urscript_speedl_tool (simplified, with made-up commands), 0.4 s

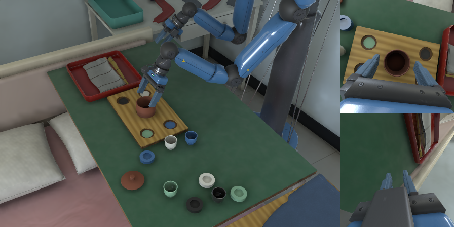R -32 1010 1655, -64 75 -17, -72 -67 -19, 33. L -81 997 1196, -41 88 -24, -52 0 86, 94. Base. Camera 1097, 1 67 74, 100 -2 0

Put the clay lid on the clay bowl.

right: speedl(in_tool([0.000, 0.000, 0.000, 0.00, 0.00, 0.00]), a=5)
right: rq_move(167)
left: speedl(in_tool([0.017, -0.005, -0.028, 0.03, 0.01, -0.01]), a=5)
left: rq_move(0)
set_base([0.000, 0.000, 0.000])
